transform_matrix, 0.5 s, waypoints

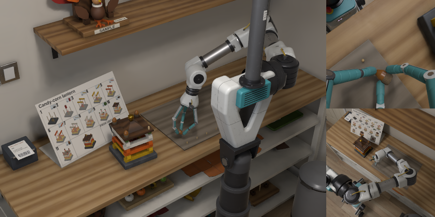R 424 -28 61, 2 25 -97, 89 43 13, 21, tips 0 -15 199, 16 8 199, -15 8 199. Base. Camera -1100 1053 1482, 69 -45 -57, -54 -84 0
matrix: -0.451 0.892 0.020 0.424 0.867 0.433 0.247 -0.028 0.212 0.129 -0.969 0.061; gripper: 0.021; thumb: 0.000 -0.015 0.199; index: 0.016 0.008 0.199; middle: -0.015 0.008 0.199
base: 0.000 0.000 0.000

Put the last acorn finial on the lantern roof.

matrix: 0.040 0.998 -0.056 0.421 0.817 0.000 0.577 0.003 0.575 -0.069 -0.815 0.107; gripper: 0.006; thumb: 0.000 -0.013 0.198; index: 0.008 0.006 0.197; middle: -0.007 0.006 0.197
